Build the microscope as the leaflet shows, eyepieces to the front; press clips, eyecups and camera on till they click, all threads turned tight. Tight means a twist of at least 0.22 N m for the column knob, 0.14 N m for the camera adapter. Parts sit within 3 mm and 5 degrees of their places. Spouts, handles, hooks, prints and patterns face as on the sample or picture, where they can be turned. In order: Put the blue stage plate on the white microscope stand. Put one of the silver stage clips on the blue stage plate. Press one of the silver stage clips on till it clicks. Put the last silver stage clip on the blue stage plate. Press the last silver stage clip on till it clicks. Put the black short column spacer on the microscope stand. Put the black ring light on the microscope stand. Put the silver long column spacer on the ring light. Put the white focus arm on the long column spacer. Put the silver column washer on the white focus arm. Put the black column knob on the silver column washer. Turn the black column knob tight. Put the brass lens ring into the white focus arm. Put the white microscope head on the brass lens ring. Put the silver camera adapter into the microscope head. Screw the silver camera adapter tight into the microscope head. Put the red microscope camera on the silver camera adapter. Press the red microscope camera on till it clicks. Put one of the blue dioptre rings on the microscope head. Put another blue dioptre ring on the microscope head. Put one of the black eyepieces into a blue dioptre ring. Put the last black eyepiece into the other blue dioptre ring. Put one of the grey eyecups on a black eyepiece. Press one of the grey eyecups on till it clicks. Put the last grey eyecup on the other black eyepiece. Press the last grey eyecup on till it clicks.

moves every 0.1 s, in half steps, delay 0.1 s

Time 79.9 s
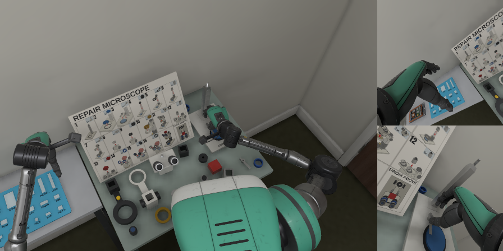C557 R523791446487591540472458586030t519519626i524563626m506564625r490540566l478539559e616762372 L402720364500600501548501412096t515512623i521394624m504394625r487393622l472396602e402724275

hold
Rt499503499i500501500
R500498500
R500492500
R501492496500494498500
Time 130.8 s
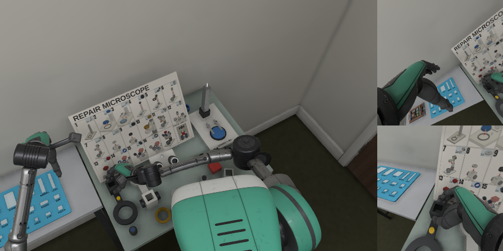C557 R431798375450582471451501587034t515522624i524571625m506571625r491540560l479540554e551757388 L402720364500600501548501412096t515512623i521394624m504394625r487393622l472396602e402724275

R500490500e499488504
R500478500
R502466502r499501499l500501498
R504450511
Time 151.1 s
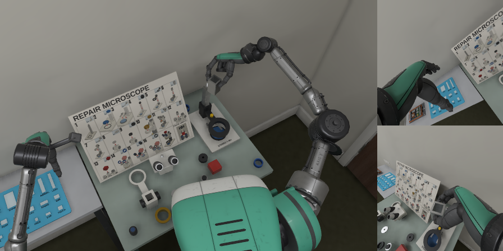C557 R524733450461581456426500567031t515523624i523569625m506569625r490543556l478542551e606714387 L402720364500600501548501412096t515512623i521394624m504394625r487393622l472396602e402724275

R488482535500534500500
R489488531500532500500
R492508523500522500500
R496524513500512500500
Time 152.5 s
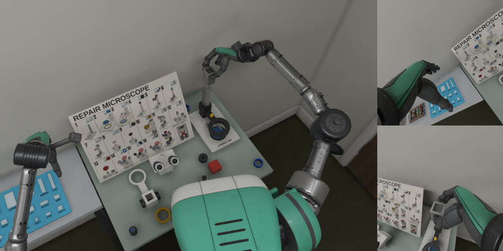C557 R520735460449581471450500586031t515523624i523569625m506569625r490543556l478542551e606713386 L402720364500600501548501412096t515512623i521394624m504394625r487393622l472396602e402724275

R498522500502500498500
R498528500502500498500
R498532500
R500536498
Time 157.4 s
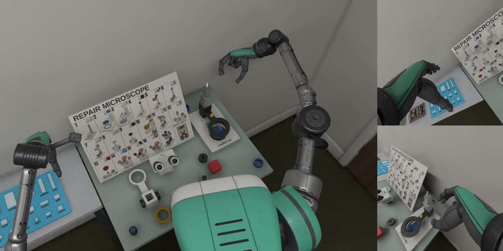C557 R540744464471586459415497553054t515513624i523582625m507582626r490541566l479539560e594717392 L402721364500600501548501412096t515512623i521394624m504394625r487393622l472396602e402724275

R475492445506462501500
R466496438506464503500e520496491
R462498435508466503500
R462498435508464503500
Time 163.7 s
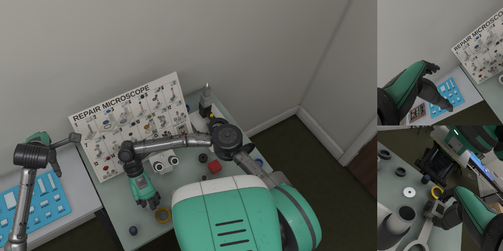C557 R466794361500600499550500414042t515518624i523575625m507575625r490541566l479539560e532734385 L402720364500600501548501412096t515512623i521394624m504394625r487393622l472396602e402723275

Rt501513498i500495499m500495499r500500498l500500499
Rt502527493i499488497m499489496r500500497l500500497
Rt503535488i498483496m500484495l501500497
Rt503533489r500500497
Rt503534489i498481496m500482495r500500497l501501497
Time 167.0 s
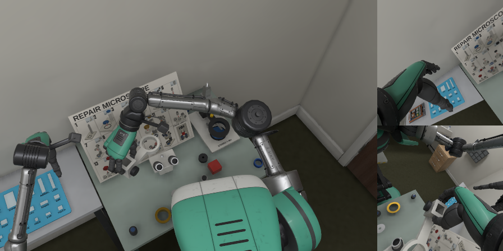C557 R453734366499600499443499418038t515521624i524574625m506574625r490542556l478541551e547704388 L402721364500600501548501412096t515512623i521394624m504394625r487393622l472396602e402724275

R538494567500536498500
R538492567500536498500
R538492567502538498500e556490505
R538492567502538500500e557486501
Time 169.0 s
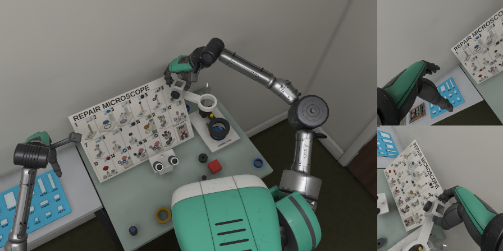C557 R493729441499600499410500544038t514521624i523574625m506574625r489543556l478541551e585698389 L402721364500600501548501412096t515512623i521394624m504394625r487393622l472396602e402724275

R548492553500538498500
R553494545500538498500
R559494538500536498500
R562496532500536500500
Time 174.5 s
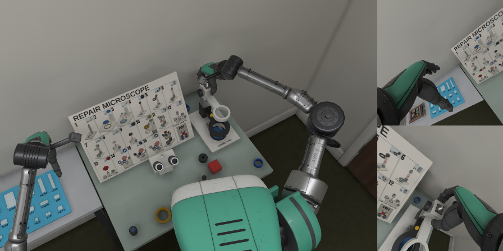C557 R519754459499600499450500587054t515512624i523582625m506581625r490540566l479539559e600705387 L402720364500600501548501412096t515512623i521394624m504394625r487393622l472396602e402724275

R500468500
R500468500
R500476500
R500484500
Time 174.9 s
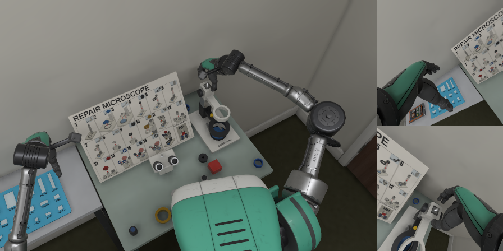C557 R519747459499600499450500587054t515512624i523582625m506581625r490540566l479539559e599703387 L402720364500600501548501412096t515512623i521394624m504394625r487393622l472396602e402724275

hold
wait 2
Rt500499500i500501500m500499500
Rt500494501i498507501m499490497
Rt500486501i495516501m499471479
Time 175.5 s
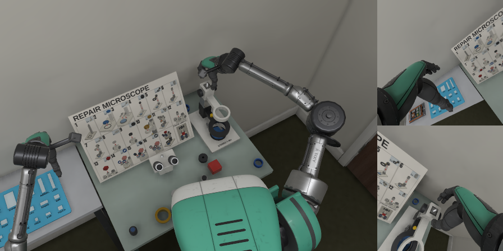C557 R519746459499600499450500587054t515512624i523582625m506581625r490540566l479539559e599703386 L402720364500600501548501412096t515512623i521394624m504394625r487393622l472396602e402724275

Rt501480499i494520499m499465460
Rt501482498i494516497m500475456
Ri498508498m501491474
Ri498503499m501498488
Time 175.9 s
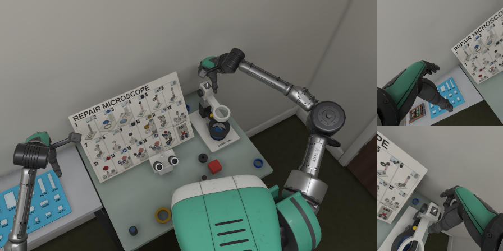C557 R519746459499600499450500587063t515496625i518600626m505548595r490540566l479539559e599703386 L402720364500600501548501412096t515512623i521394624m504394625r487393622l472396602e402724275

Rm501500495
hold
R501498496t499504501i499496501
R501494494t500513503i500492502m500500499r500500499l500500499
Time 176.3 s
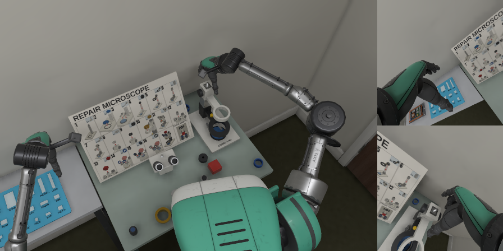C557 R519746459499600499450500587071t515488623i516605624m506544575r490540566l479539559e599703386 L402720364500600501548501412096t515512623i521394624m504394625r487393622l472396602e402724275

R504486487500496500500t500505501i500499500r500501500l500500501
R506474477500494500500t500503500i500499500l500500501
R508460463500492500500t500507501i500495501m500500499r500500499l500500499
R511448447500490500500t500500499i500504499m500500501r500499500l500500499
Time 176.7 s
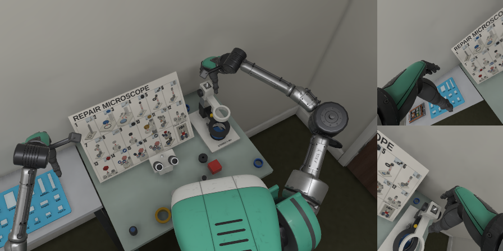C557 R519743456499600499449500586059t515496625i515596626m506544574r490540566l479539560e601703385 L402721364500600501548501412096t515512623i521394624m504394625r487393622l472396602e402724275

R512438437500488500500t500503499i500504498m500500501
R512430429500486500500i500505498r500500501l500500501
R511430423500484500500t500504500i500496499e528488476
R506434416498484500500t500504500i500496499
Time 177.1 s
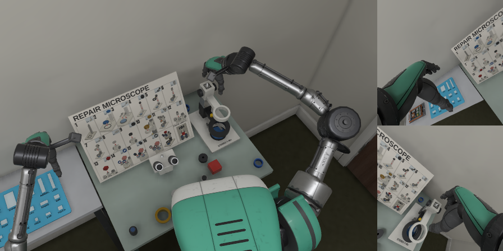C557 R522730443499600500441499581055t515500624i515595627m506544574r490540566l478539559e608702381 L402720364500600501548501412096t515512623i521394624m504394625r487393622l472396602e402724275

R499442409498484500500t500507495
R492454403498484500500t500508497i500495497e515506492
R484468400498484500500t500514498i500491501m500500498r500500498l501500498e511506496
R476482399498484500500t500499499i500501499m499500500r500500499l501500500e505500497
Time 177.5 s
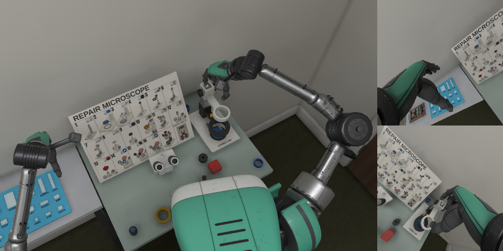C557 R522718424499600500432499574044t515507621i515589626m506544574r490540567l478539560e613701377 L402720364500600501548501412096t515512623i521394624m504394625r487393622l472396602e402724275

R470492398498484500500t500499494i500499492e500500500
R466498397498484500500i500500492m500500501r500500501l500500501e496492499
R466498397498484500500t499503491i500494486e489490502
R466498397500484500500t500505491i500497492e483490507
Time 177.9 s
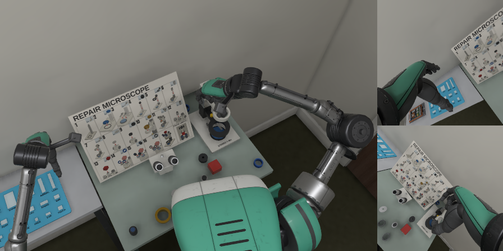C557 R516716403499600500424500565039t516510617i516584619m506544574r490540566l479539560e613700377 L402720364500600501548501412096t515512623i521394624m504394625r487393622l472396602e402724275

R466502397500484500500t501506492i500496493
R466500397498484500500t501506495i501496496
R466500397498484500500i500495497
R466500399498486500500t500505500i501495499m500500499r500500499l500500499
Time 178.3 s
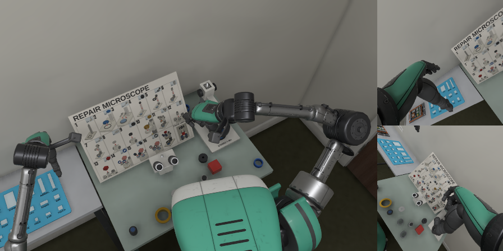C557 R509716381500600500417499556030t516516607i516579610m506544574r490540566l479539560e609697378 L402720364500600501548501412096t515512623i521394624m504394625r487393622l472396602e402723275

R466500399498486500500t500501500i500500499m500499500r500501500l501500500e458472507
R466500399500484500500i500500499l501500500
R467514403500482500500l500500501
R466532411498480502500
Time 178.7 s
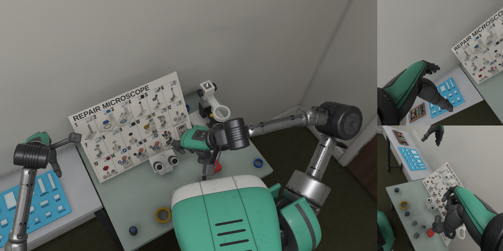C557 R502716359500600501411500547025t516519607i516576608m506543574r490540566l479539559e600690379 L402721364500600501548501412096t515512623i521394624m504394625r487393622l472396602e402724275

R468558436498478502500m500501500
R474584473498478500500r500499500e479512519
R483598507498480500500e496530524
R489600529500482502500
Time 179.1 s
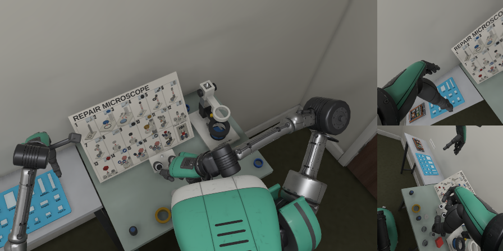C557 R495728345500600500405500532026t516519607i516576607m506544574r490541566l479539560e592688381 L402720364500600501548501412096t515512623i521394624m504394625r487393622l472396602e402724275

R494600537500484502500
R496600538500486502500
R494600537500486500500e510552524
R494600537500486500500e505550519
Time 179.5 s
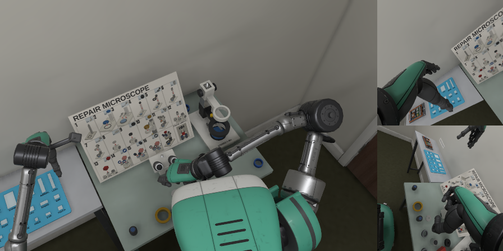C557 R493749352500600500402500521026t516519607i516576607m506544574r490540566l479539560e593699387 L402720364500600501548501412096t515512623i521394624m504394625r487393622l472396602e402724275

R494600537502486500500e503552519
R494600537502486500500e501554518
R494598537502486502500e500548514 Le500502500
R494598537500486502500e500548512
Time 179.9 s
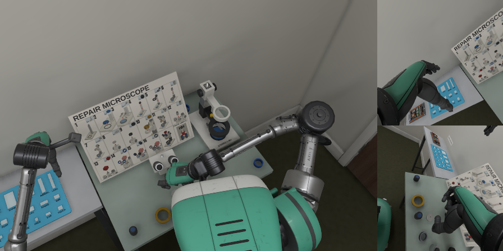C557 R491771360500600500400500510026t516519607i516576607m506544574r490540566l479539560e594710391 L402720364500600501548501412096t515512623i521394624m504394625r487393622l472396602e402723275

R494594536500486500500e494542511
R495588532502486500500e488538510
R496572524502490500500
R498558514
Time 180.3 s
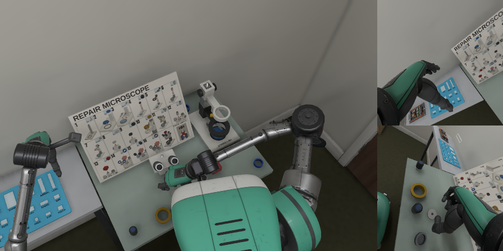C557 R490791368500600500400500499026t516519607i516576607m506544574r490540566l479539560e592719393 L402720364500600501548501412096t515512623i521394624m504394625r487393622l472396602e402724275

R499536508
R502522502
R500508500
hold
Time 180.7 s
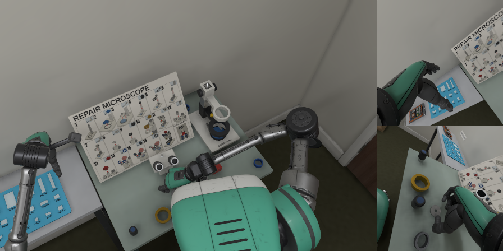C557 R490800370500600500400500497026t516519607i516576607m506544574r490540566l479539560e590724394 L402720364500600501548501412096t515512623i521394624m504394625r487393622l472396602e402724276

hold
R500500500
hold
R500500498500498500500
hold
R500498500
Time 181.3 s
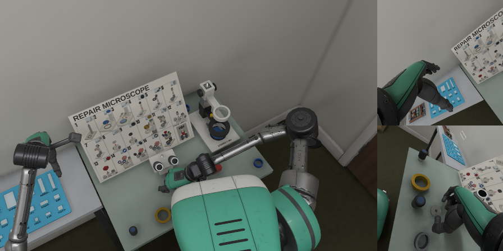C557 R490801370500600500400500497026t516519607i516576607m506544574r490540566l479539560e590724394 L402720364500600501548501412096t515512623i521394624m504394625r487393622l472396602e402724276

hold
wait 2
R500506500
R500512500
R500522500
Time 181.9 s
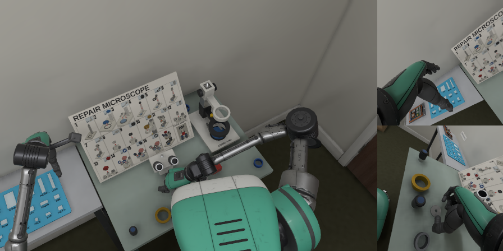C557 R489801370500600500400500497026t516519607i516576607m506544574r490540566l479539560e590724395 L402720364500600501548501412096t515512623i521394624m504394625r487393622l472396602e402724276

R500526500
R502522500
R502514500
hold
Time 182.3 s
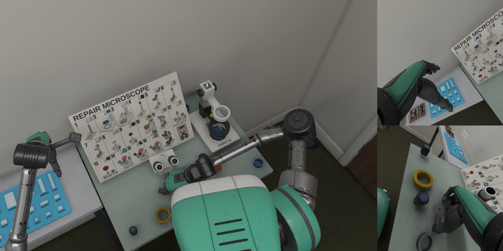C557 R489806370500600500400500496026t516519607i516576607m506544574r490540566l479539560e589727395 L402720364500600501548501412096t515512623i521394624m504394625r487393622l472396602e402724276

R500502500
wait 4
R500500500
R500502500
Rt500502499i500497500
Rt500505500i500495501
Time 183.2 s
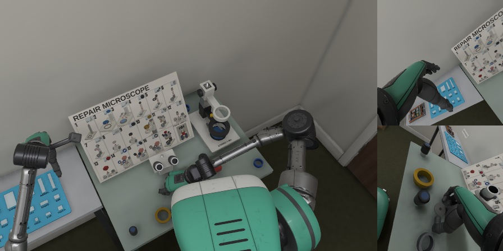C557 R489807370500600500400500497026t516519607i516576607m506544574r490540566l479539560e589728395 L402720364500600501548501412096t515512623i521394624m504394625r487393622l472396602e402724276

R500502500
Ri500495500
Ri501495500
Rt500496500i500500501
Rt500499499i500498499m500500499r500500499l500500499
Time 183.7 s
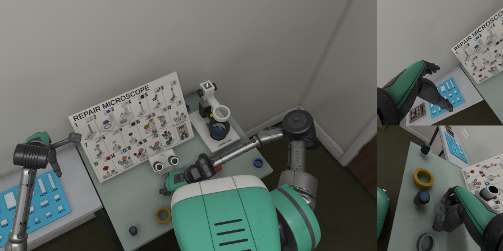C557 R489807370500600500400500497019t516523607i517570607m506544574r490540566l479539560e589728395 L402720364500600501548501412096t515512623i521394624m504394625r487393622l472396602e402724276

Rt500501499i500498499m500500497r500500497l500500497
Rt501504499i501496499l501500497
Rm500500497r500500497
Ri500496500m500500497r500501498l500501498
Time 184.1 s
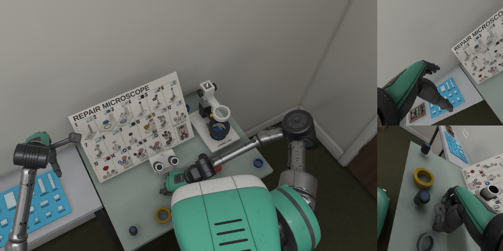C557 R489808370500600500400500497019t516522606i517569607m506544572r490540564l479539558e589728395 L402720364500600501548501412096t515512623i521394624m504394625r487393622l472396602e402724276

hold
Rt499503499r500501498
Rl500500499
hold
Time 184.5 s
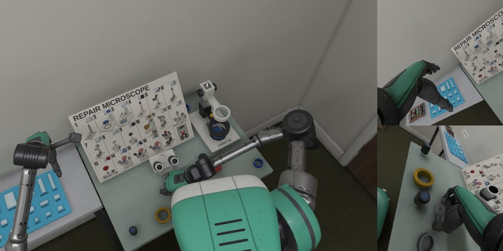C557 R489807370500600500400500497018t518523606i517569607m506544569r490541562l478540556e589728395 L402720364500600501548501412096t515512623i521394624m504394625r487393622l472396602e402724276

Ri501495499m500500499
Rt499504499i501494498m500500498r499501499l501500499
hold
Rt499505498i501493497m500500498r500501498l500501498
hold
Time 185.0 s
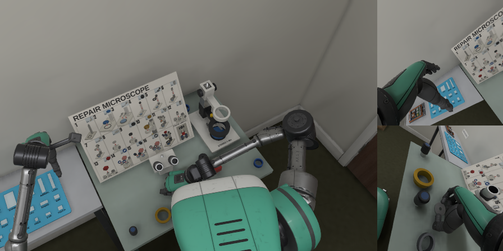C557 R489807370500600500400500497018t517523607i517569608m506544567r490541560l479540555e589728395 L402720364500600501548501412096t515512623i521394624m504394625r487393622l472396602e402724276

Rt500506498i501491497m500501498r500501498l500501498
hold
Rt500507498i502490497m500501498r499501498l500501498
hold
R500500500
R500496500
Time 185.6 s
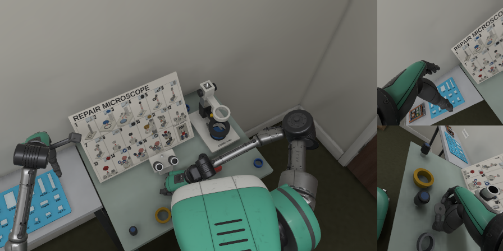C557 R489807370500600500400500497019t517523607i517569608m506545564r490543557l478542551e589728395 L402720364500600501548501412096t515512623i521394624m504394625r487393622l472396602e402724276

R502492498
R502484498i501491496m500500499r500500499
R502476498
R509464495500502502500
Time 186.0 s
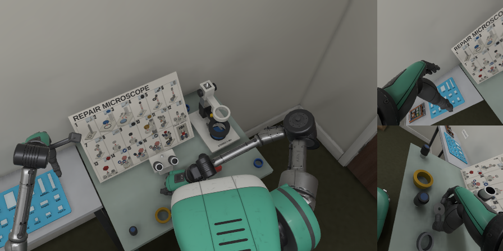C557 R490805370500600500400500497018t517523607i517568608m506545564r490543556l478542551e590727395 L402720364500600501548501412096t515512623i521394624m504394625r487393622l472396602e402724276

R518452491500504500500
R536440490500508500500
R550432494500512500500
R554426517500516500500
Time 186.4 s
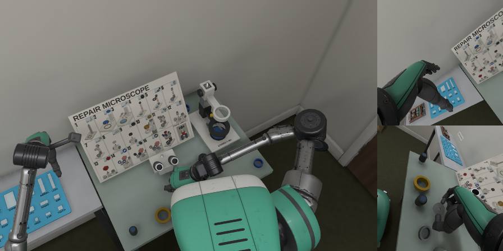C557 R495794368499600500400499501018t517523607i517568608m506545563r490543556l478542551e596723393 L402721364500600501548501412096t515512623i521394624m504394625r487393622l472396602e402724276

R552424543500518498500e578478458
R540432567500516498500e565484462
R528442586498514500500e543492471
R520450599498514500500
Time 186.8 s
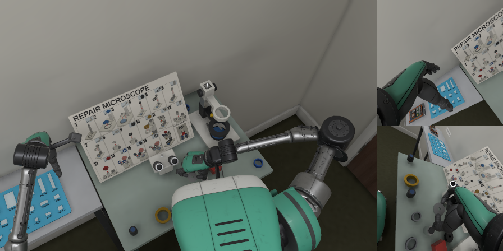C557 R505779379499600501401499513018t517523607i517568608m506545563r490543556l478542551e612720384 L402720364500600501548501412096t515512623i521394624m504394625r487393622l472396602e402724276

R518452600500514500500
R518452600500514498500
R518452600500514498500
R516452600502514500500
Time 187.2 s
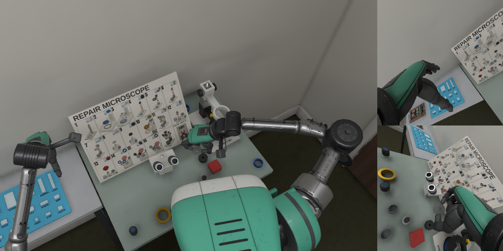C557 R509769400500600500403500523018t517523607i517568608m506545563r490543556l478542551e616719381 L402720364500600501548501412096t515512623i521394624m504394625r487393622l472396602e402724276

R516454598502514500500
R518454598500514500500e485486508
R518454600500514500500e480478509
R518454600502514500500
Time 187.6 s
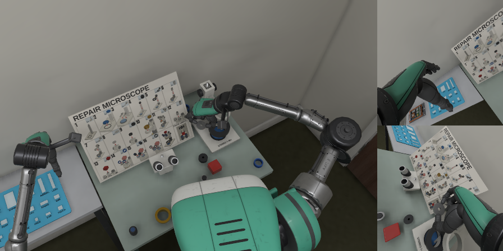C557 R513759421499600500406499533018t517523607i517568608m506545563r490543556l478542551e614717382 L402720364500600501548501412096t515512623i521394624m504394625r487393622l472396602e402724276

R516454598502514498500
R516454598500514498500
R516454598500514500500
R517458592502514500500
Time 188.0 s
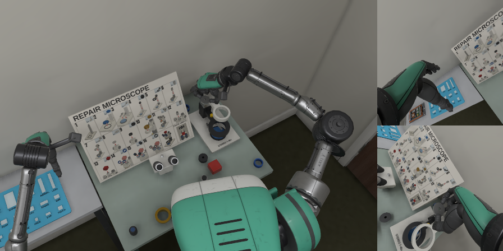C557 R516749443500600499409500542018t517523607i517568608m506545563r490543556l478542551e608713385 L402720364500600501548501412096t515512623i521394624m504394625r487393622l472396602e402724276

R515466582502512500500
R510492560502510500500
R506516537
R503520517e496500501
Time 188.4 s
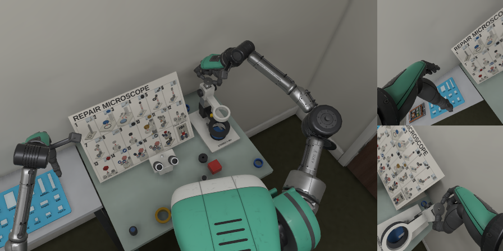C557 R519745458499600500413499549018t517523607i517568608m506545563r490543556l478542551e600712389 L402720364500600501548501412096t515512623i521394624m504394625r487393622l472396602e402724276

R501514504
hold
hold
R502500500500502500500
